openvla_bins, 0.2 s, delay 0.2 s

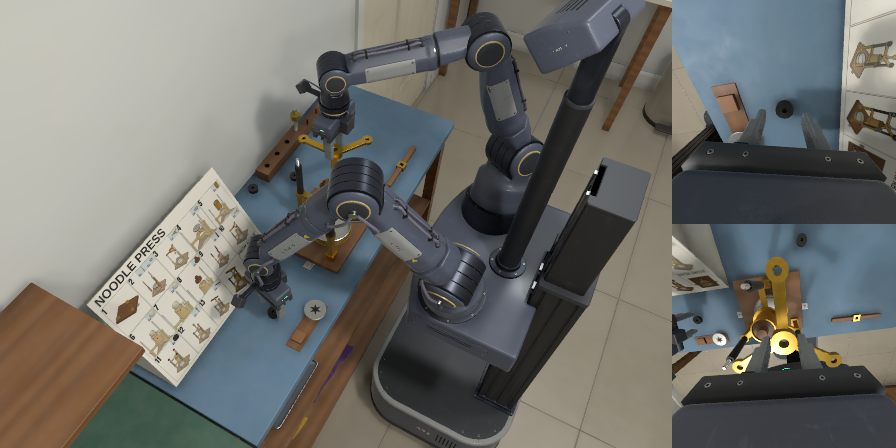R -3 -181 1358, 1 59 81, 52 -69 50, 38. L -154 198 1380, 1 59 81, -72 -56 42, 51. Base. Camera 2077, -1 -59 -81

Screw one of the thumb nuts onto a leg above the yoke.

126 135 124 127 127 126 64 128 128 128 128 128 128 119 128 128 128
